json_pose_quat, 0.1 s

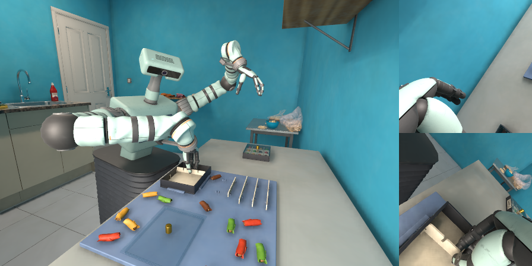R 482 -141 35, 0 0 -100, -18 98 0, 0, tips 13 34 104, 18 45 105, 3 46 105. L 561 159 302, 0 0 -100, -100 0 0, 81, tips 13 10 103, 18 -89 104, 3 -90 105. Camera 868 -657 329, -55 80 -24, 82 57 2
{"right": {"position": [0.482, -0.141, 0.035], "rotation": [0.001, 0.090, -0.996, 0.002], "gripper": 0.000, "thumb": [0.013, 0.034, 0.104], "index": [0.018, 0.045, 0.105], "middle": [0.003, 0.046, 0.105]}, "left": {"position": [0.561, 0.159, 0.302], "rotation": [0.000, 0.707, -0.707, -0.001], "gripper": 0.081, "thumb": [0.013, 0.010, 0.103], "index": [0.018, -0.089, 0.104], "middle": [0.003, -0.090, 0.105]}}

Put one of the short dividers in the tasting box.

{"right": {"position": [0.482, -0.140, 0.033], "thumb": [0.013, 0.038, 0.102], "index": [0.017, 0.042, 0.104], "middle": [0.003, 0.045, 0.104]}}
